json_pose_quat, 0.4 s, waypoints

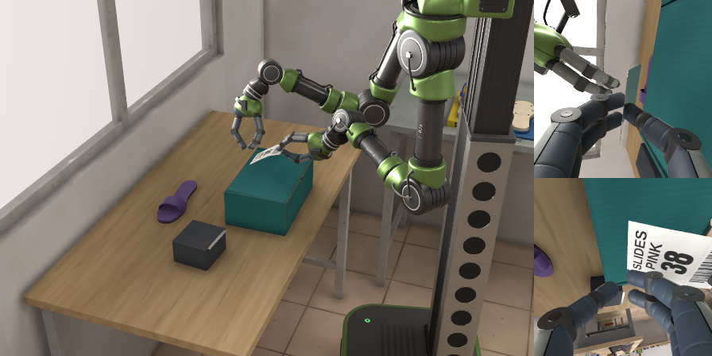R 570 -73 214, -5 52 -85, -98 13 14, 8, tips 0 -13 145, 12 12 146, -12 12 146. L 458 -57 214, 95 -20 -24, -24 5 -97, 0, tips 0 7 145, 12 -5 146, -12 -6 146. Base. Camera 268 1844 1255, 11 -85 -51, -99 -12 0
{"right": {"position": [0.570, -0.073, 0.214], "rotation": [0.154, -0.619, 0.737, 0.225], "gripper": 0.008, "thumb": [0.000, -0.013, 0.145], "index": [0.012, 0.012, 0.146], "middle": [-0.012, 0.012, 0.146]}, "left": {"position": [0.458, -0.057, 0.214], "rotation": [0.388, -0.496, 0.613, -0.477], "gripper": 0.000, "thumb": [0.000, 0.007, 0.145], "index": [0.012, -0.005, 0.146], "middle": [-0.012, -0.006, 0.146]}, "base": [0.000, 0.000, 0.000]}

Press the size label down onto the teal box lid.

{"right": {"position": [0.570, -0.073, 0.212]}, "left": {"position": [0.458, -0.056, 0.201], "rotation": [0.383, -0.499, 0.617, -0.473], "thumb": [0.000, -0.002, 0.140], "index": [0.012, 0.002, 0.143], "middle": [-0.012, 0.000, 0.143]}}
